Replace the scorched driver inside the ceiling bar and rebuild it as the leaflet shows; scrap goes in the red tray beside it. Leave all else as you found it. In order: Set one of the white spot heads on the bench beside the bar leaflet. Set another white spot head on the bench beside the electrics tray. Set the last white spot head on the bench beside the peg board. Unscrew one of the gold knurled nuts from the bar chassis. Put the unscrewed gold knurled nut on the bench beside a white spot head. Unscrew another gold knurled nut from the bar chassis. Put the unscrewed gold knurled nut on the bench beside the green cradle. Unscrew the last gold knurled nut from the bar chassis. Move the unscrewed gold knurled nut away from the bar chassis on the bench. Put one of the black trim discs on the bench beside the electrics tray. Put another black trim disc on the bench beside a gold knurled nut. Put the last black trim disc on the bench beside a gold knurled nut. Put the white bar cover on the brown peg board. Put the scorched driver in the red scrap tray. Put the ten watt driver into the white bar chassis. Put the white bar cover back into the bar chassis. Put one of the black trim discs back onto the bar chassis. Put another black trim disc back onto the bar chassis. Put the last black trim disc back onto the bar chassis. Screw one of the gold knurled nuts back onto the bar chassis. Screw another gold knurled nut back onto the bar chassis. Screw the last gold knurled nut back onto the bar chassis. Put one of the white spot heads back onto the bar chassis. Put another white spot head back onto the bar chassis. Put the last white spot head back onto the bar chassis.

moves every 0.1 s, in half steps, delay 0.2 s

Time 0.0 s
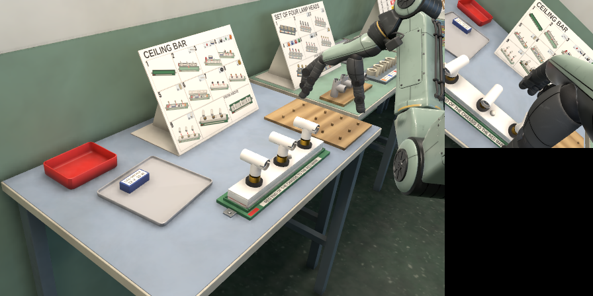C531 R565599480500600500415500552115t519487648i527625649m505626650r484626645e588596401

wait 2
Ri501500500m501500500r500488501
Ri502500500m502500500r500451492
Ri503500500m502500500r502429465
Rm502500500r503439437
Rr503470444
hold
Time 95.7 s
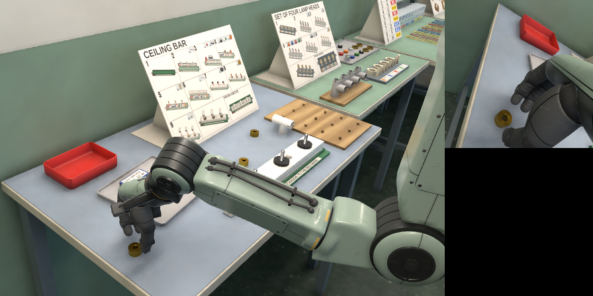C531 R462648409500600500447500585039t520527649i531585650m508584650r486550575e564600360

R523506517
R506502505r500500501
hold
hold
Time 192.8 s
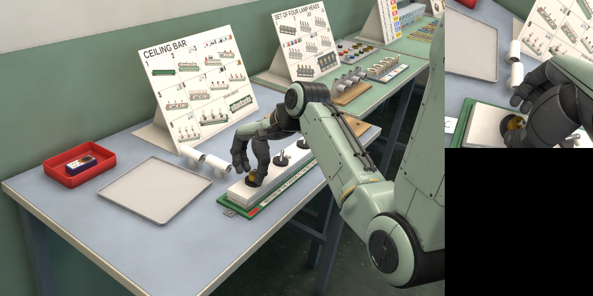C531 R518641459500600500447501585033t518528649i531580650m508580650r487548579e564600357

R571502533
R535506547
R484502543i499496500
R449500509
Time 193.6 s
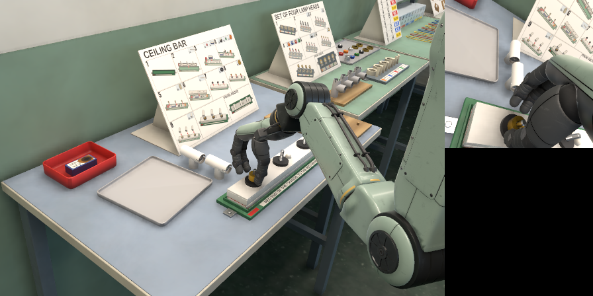C531 R518641459500600500447500585033t518529649i531580650m508581650r487548580e564600357

R571500533
R536506550t499499500
R484504543
R447500509
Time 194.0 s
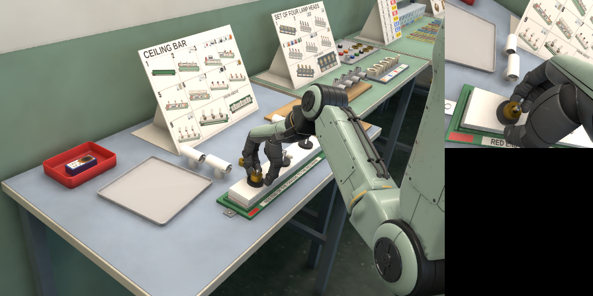C531 R528641460499600500447500585031t520532648i532585651m508581650r487548580e565600353

R440498472
R468498450t504503500
R508500451t506507500
R551500491t502502500
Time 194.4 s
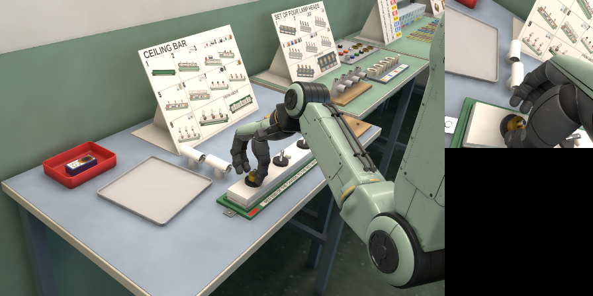C531 R518641459500600500447500585033t517528649i531581650m508581650r487548580e564600357

R571500533
R537506548t499500500
R489504543
R470500508
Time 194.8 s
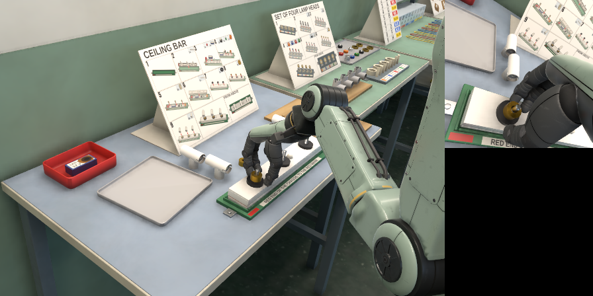C531 R528641460499600500447500585032t520532649i532585651m508581650r487548580e565600353

R476498476
R488498474t501500500
hold
hold
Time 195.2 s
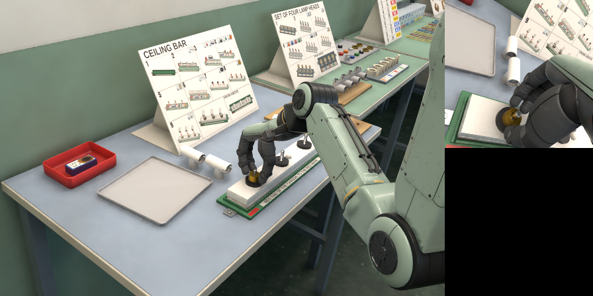C531 R523641461500600499447500585030t519531649i531581650m508581650r487548580e565600356

hold
hold
hold
R499498497
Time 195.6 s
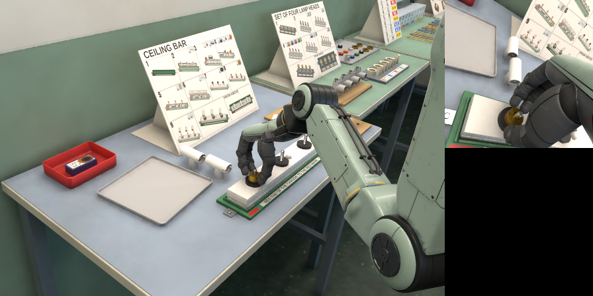C531 R523641460500600500447500585030t519532649i531580650m508581650r487548580e565600355

hold
hold
R478500501
R462500496
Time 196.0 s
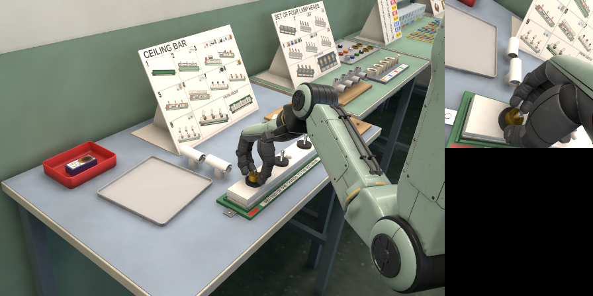C531 R523641459500600500447500585030t519532649i531580650m508581650r487548580e565600355

R481498474
R514498460
R553500490
R572502531
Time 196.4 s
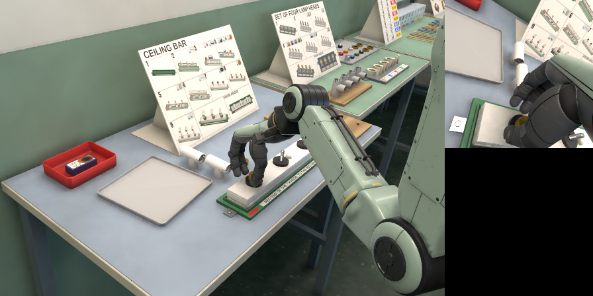C531 R519641456500600500447500585030t519531649i531580650m508581650r487548580e566600354

R534506549
R485506546
R450502512i499496499
R440498472
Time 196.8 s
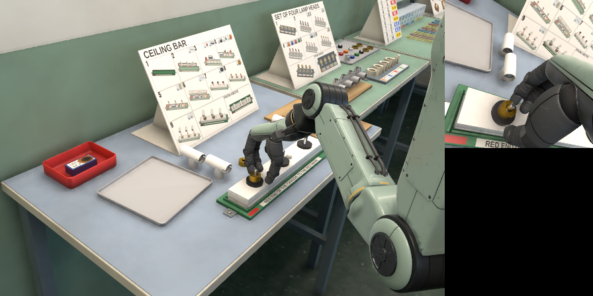C531 R527641462499600500447500585031t519531649i531582650m508581650r487548580e564600355

R467498447
R508498449t505507499i500501500
R551500491t501502500
R570502535
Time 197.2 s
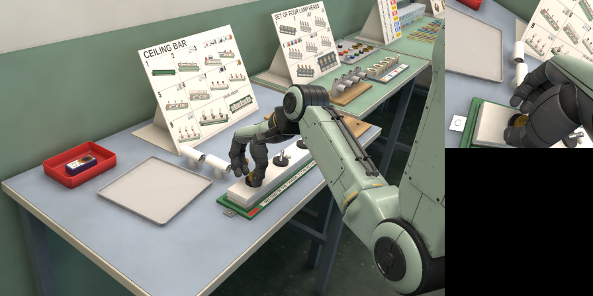C531 R518641457500600500447500585031t519530649i530580650m508581650r487548580e565600354

R536506550
R484504543i499496499
R447500509
R440498472i500499500
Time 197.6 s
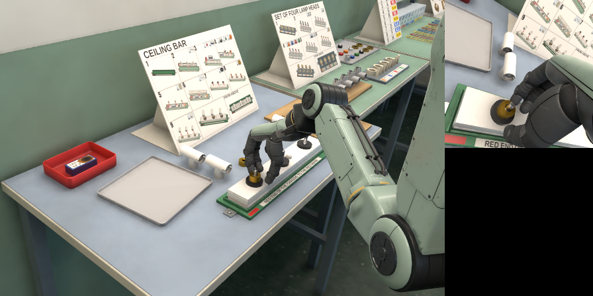C531 R527641462499600500447500585030t520532649i531582650m508581650r487548580e564600355

R468498450
R509500451t505506499
R551500491t501502499
R571502533
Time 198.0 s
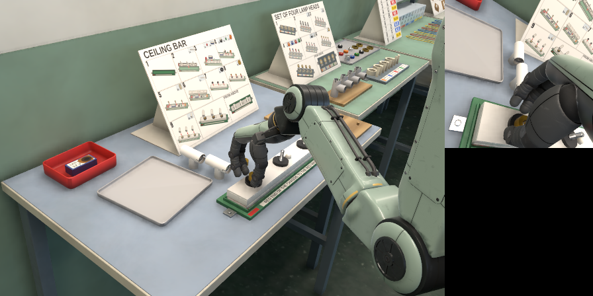C531 R518641457500600500447500585031t519530649i531581650m508581650r487548580e565600354

R537506548t499499500
R484504543
R447500509
R440498472
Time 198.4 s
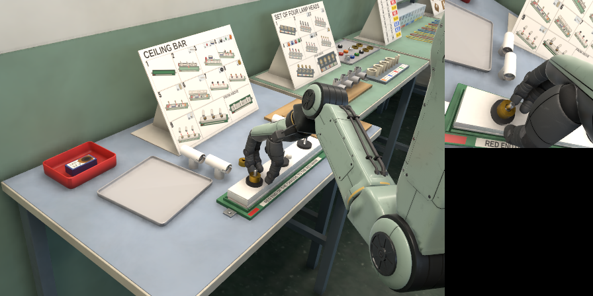C531 R527641462499600500447500585030t520532648i531582650m508581650r487548580e564600355

R468498450t504503500
R509500451t505506500
R551500491t501502500
R571502533
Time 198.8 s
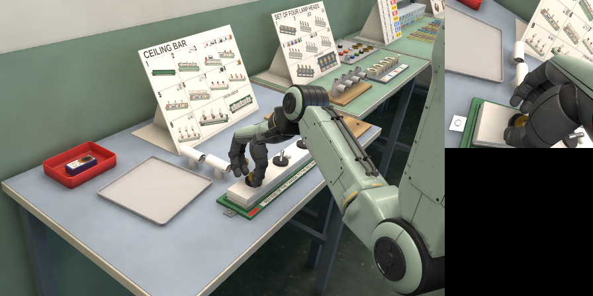C531 R519641456500600500447500585031t519530649i531581650m508581650r487548580e565600354

R537506548
R484504543
R449500509i499496499
R442498473i500499500
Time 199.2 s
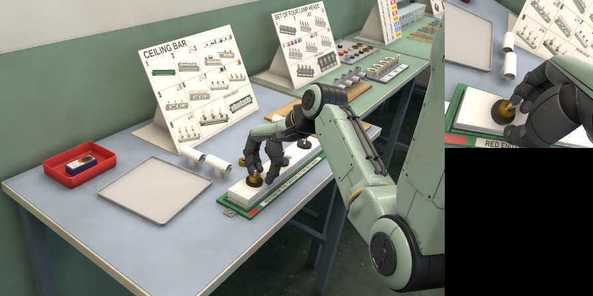C531 R527641462499600500447500585030t520532649i531582650m508581650r487548580e564600355

R468498450
R508500451t505506499
R551500491t501502500
R571502533
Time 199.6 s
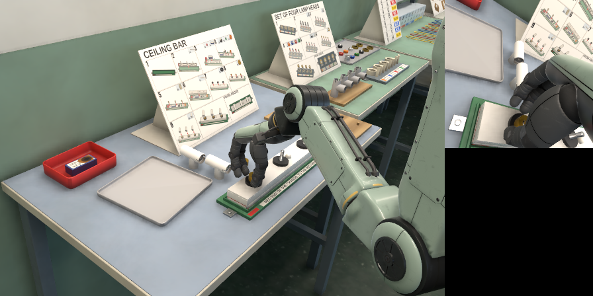C531 R519641456500600500447500585030t519531649i531580650m508581650r487548580e565600354

R537506548t499499500
R484504543
R449500509
R442500473
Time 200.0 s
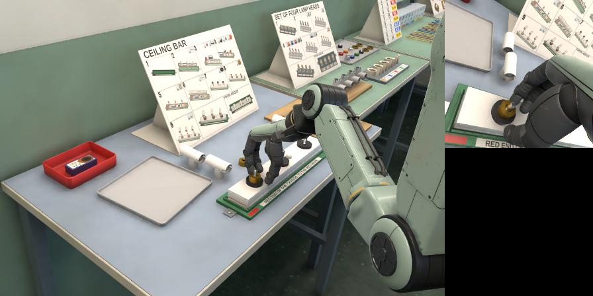C531 R527642462499600500447500585030t520532649i531582650m508581650r487548580e564600355

R468498450t504503500
R508498451t505507500
R551500491t501502500
R571502533
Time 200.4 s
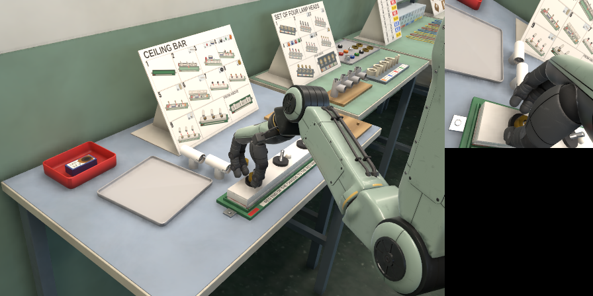C531 R518641457500600500447500585032t518530649i531580650m508581650r487548580e565600354

R539506549
R488506545m499496499
R451502510m500499500
R442498473
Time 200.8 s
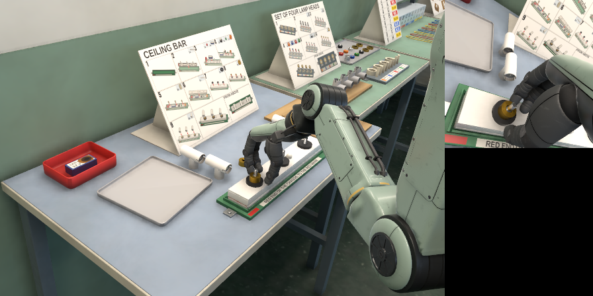C531 R527642462499600500446500584030t520532649i531582650m508581650r487548580e564600355

R468498450m500501500
R508498451t505506499
R551500491t501502500
R571502533
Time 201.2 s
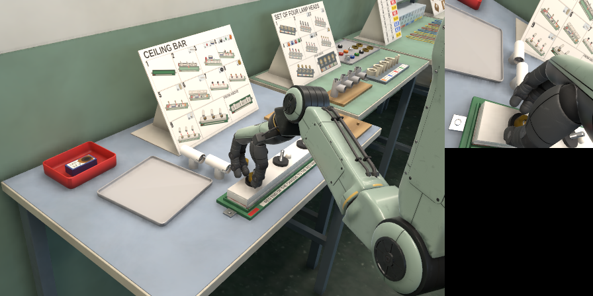C531 R519642456500600500447500585031t519531649i531580650m508581650r487548580e566600354

R537506548m499493499
R490504544
R472500509i499496499m500499500
R478498476i500499500
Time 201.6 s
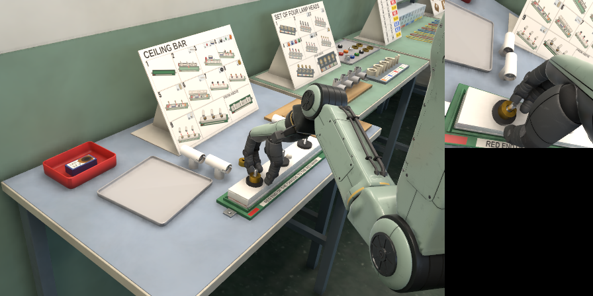C531 R527642462499600500446500584030t520532649i531582650m508581650r487548580e564600355

R488498474t501500500m500501500
Ri500501500
hold
R501500503
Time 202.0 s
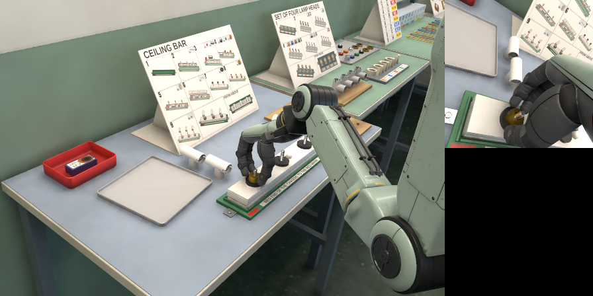C531 R523641459500600500447500585029t519532649i531580650m508580650r487548580e565600355

Rt500503500i500498500m500498500
Rt500506500i500495500m500495500
hold
Rt500505500i500495500m500495500
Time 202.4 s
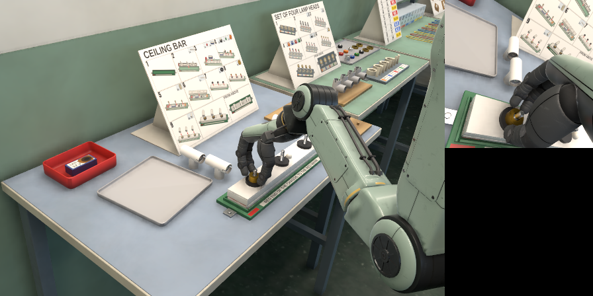C531 R523641459500600500447500585028t519533649i531580650m508580650r487548580e565600355

Rt500505500i500495500m500495500
Rt500500499i500495500m500500499
Rt500505498i500498499m500498499
Rt501515495i499495498m500493497r500500497
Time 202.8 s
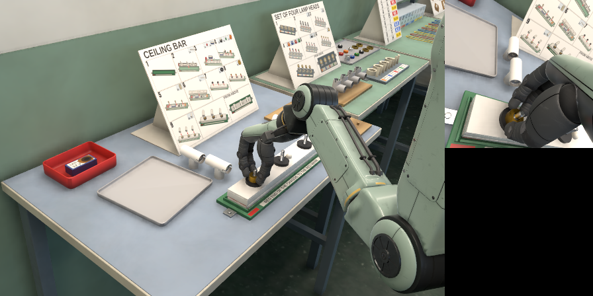C531 R523641459500600500447500585019t519536650i531574650m508575650r487548580e565600355

Rt502524493i498491497m500489496r500500496
Rt502519495i498492498m500491497
R500500500500504500500r500500496
R499500502500524500500t502518494i499492497
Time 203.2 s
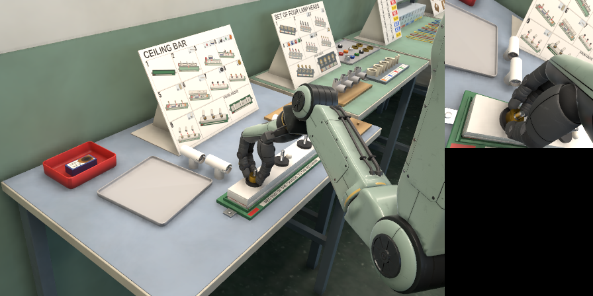C531 R523641459500600500447500585017t520538648i531574650m508575650r487548577e565600355

R499500502500544500500t502519494m499491496r500500497
R500500500501552498500t503521493i498491497m499490496r500501497
R500500500501554498500r500501497
R500500500500556500500t506521493m499489495r500501497
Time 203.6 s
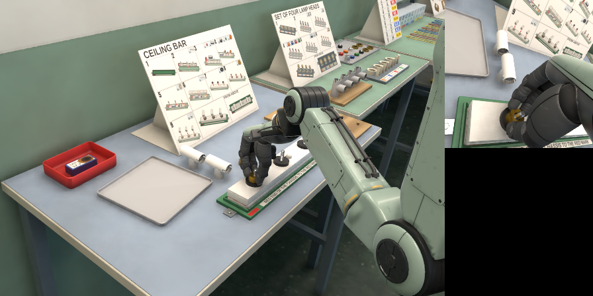C531 R523641459500600499462500593017t518538648i531573649m509575650r487548574e566600353

R502500501500556500500t506522493r500501497
R502500501500556500500t508523493i498491497m499487495r500501497
R502500501500548500500t509525491i498490496r500501498
R502498501501528498500m499486494r500502498
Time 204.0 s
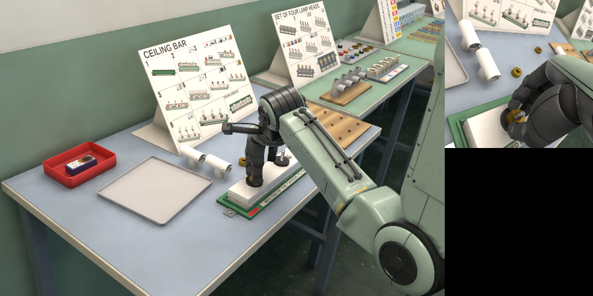C531 R522641459500600500504500600016t516539648i531572650m508576650r487550570e567600354

hold
Rt512525492i498491497
hold
Rt508516496i499495499m500491497
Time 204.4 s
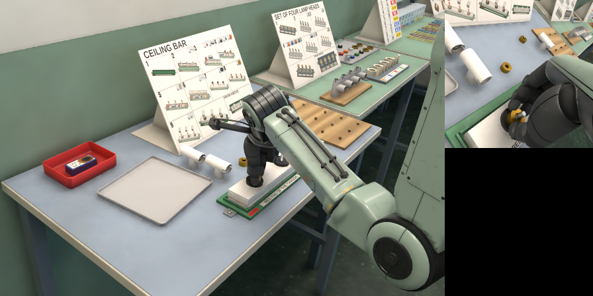C531 R522641459500600501526499597016t514539648i531572649m507576650r487552567e565600357

R504500502t501503500i500499500m500498500
R504500502497500501500t500499500i500501500m500501500
hold
Rt500500499i499501499m500501499
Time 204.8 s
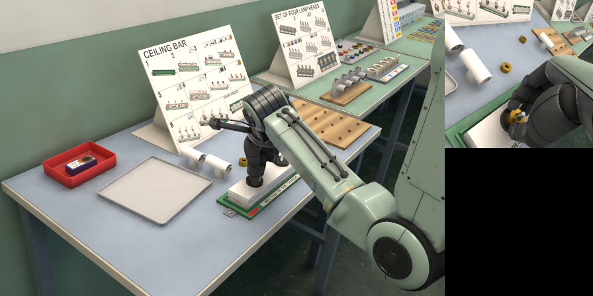C531 R522641459500600501525499597018t513537649i531572650m508576650r487552567e565600358

Ri499501500m500502500
Rt500497499i500504499m500504500
Rt503492500i500509500m500507500r500498505
R500490500t505488500i500514500m500509500r500496508
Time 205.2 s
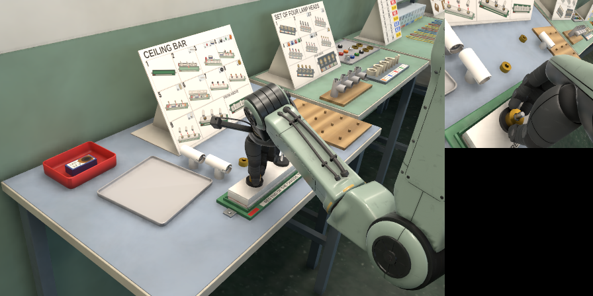C531 R523641460500600500525500597022t514536648i531575649m507578650r487552567e565600358

R498468499500498500500t505492501i500510501m501506500r500497509
R498450504500492500500i500504501r500499507
R499450513500476500500r500500505
R498464528500462500500t501501500
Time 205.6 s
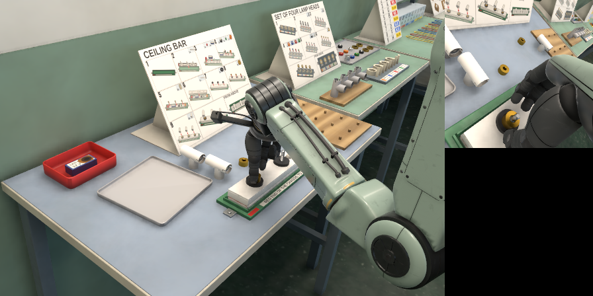C531 R523637460500600500524500597043t518525648i531588650m508587650r487548575e565600358

R496486551500452500500
R493504567500446500500r500500501
R493516572500444500500
R493522572501444503500
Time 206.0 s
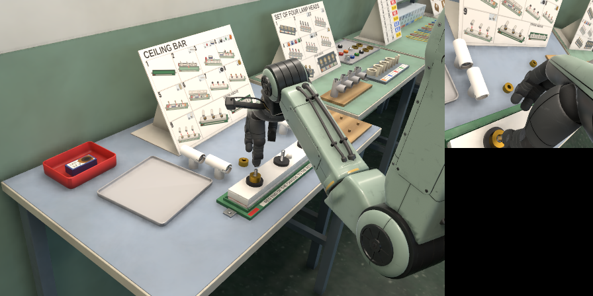C531 R522631468500600500493500600042t519525649i531587650m508587650r487549579e563600362

R495524573501442503500
R495526573502442501500
R496532566502444501500
R494542559501444503500
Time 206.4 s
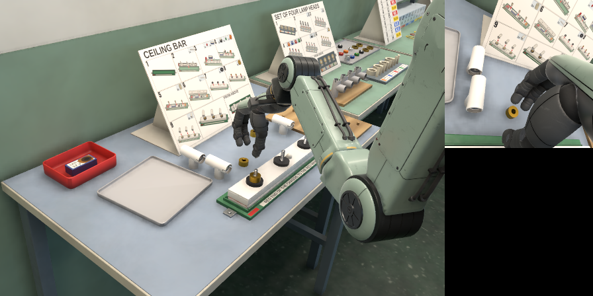C531 R520636484501600499450501587042t519526649i531587650m508587650r487549580e559599377

R496546542501450503500
R498546523502460501500
R498532508500476500500
hold
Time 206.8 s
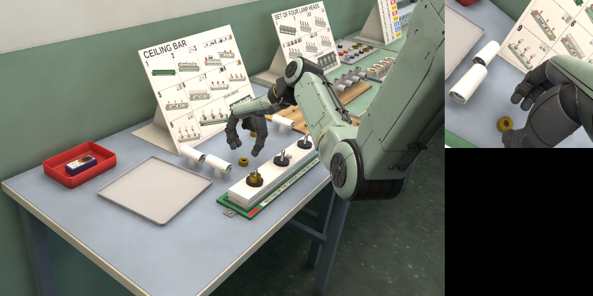C531 R519645495500600500420500560042t519526648i531587650m508587650r487549580e558594395

hold
R501500498502500501500
hold
R500500500
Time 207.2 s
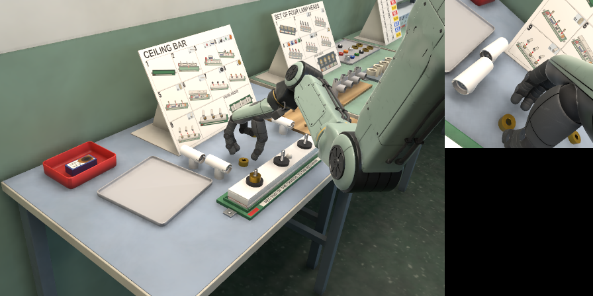C531 R519647496500600500416500555042t519526648i531587650m508587650r487549580e558593398

hold
hold
R500516500t500502500i500496500m500497500
R500532500t500504500i500494500m500495500
R500532500t500504500i500494500m500495500
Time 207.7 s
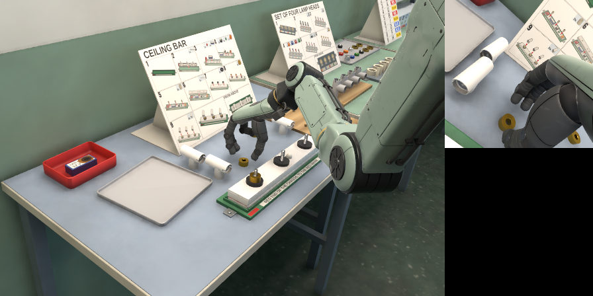C531 R519648496500600500416500555042t519526648i531587650m508587650r487549580e559593398

R500520500t500504500i500494500m500495500
Rt500504500i500494500m500495500
R500502500500500500500i500494500m500495500
Rt500504500i500494500m500495500
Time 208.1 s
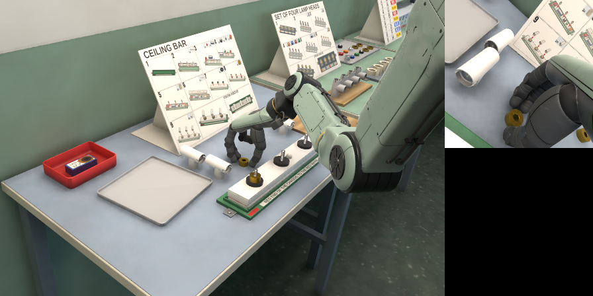C531 R519654496500600500416500554030t520530649i531579650m508581650r487549580e559593398

R500500500t500504500i500494500m500495500
Rt500504500i500494500m500495500
Rt500499500i500498499m500494500
Rt500501500i499497499m500499500
